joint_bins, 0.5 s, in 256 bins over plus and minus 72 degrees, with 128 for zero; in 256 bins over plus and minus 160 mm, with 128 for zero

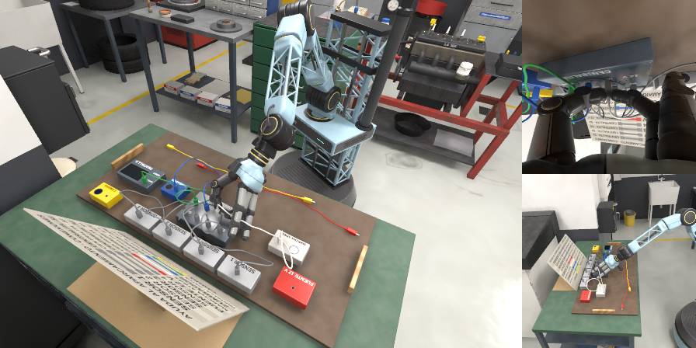R joints -9 34 34 90 -77 36 -5, 862 408 63, 74 9 -66, -8 100 5, 5, tips 0 -16 158, 30 102 174, 0 12 160, -30 101 174. Torso joints 240. Base. Camera 1082 889 704, -44 -58 -68, -83 56 5

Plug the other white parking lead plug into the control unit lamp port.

128 127 129 128 130 128 126 11 128 115 136 128 125 131 128 149 141 128 128 128 128 128 128 128
